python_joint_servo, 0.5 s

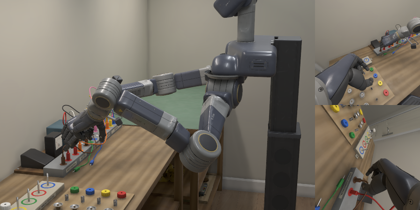R joints -6 78 -81 47 69 -39 -37, 660 156 105, 54 -5 -84, 14 99 3, 13, tips 15 27 124, 15 67 125, 6 43 74, -10 40 67, -21 39 59. L joints 80 70 -53 81 98 -91 -3, 458 401 233, -9 -49 -87, -99 17 0, 14, tips 14 -26 124, 15 -67 125, 7 -43 74, -10 -40 66, -21 -39 60. Torso joints 587. Base. Camera -70 1728 681, 23 -94 -24, -97 -24 0
right.servo_j([-0.108, 1.356, -1.415, 0.815, 1.196, -0.678, -0.647])
right.gripper.move(0.013)
right.move_thumb(0.015, 0.027, 0.124)
right.move_index(0.015, 0.067, 0.125)
right.move_middle(0.006, 0.043, 0.074)
right.move_ring(-0.010, 0.040, 0.067)
right.move_little(-0.021, 0.039, 0.059)
left.servo_j([1.395, 1.229, -0.919, 1.406, 1.710, -1.588, -0.053])
left.gripper.move(0.014)
left.move_thumb(0.014, -0.026, 0.124)
left.move_index(0.015, -0.067, 0.125)
left.move_middle(0.007, -0.043, 0.074)
left.move_ring(-0.010, -0.040, 0.066)
left.move_little(-0.021, -0.039, 0.060)
torso.move(0.587)
base.move(0.000, 0.000, 0.000)

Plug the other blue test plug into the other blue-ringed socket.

right.servo_j([-0.061, 1.431, -1.363, 0.835, 1.246, -0.905, -0.225])
right.move_thumb(0.015, 0.026, 0.124)
right.move_index(0.014, 0.067, 0.125)
right.move_little(-0.021, 0.039, 0.058)
left.servo_j([1.395, 1.228, -0.920, 1.407, 1.709, -1.588, -0.053])
left.move_thumb(0.015, -0.026, 0.124)
left.move_index(0.014, -0.067, 0.125)
left.move_ring(-0.010, -0.041, 0.066)
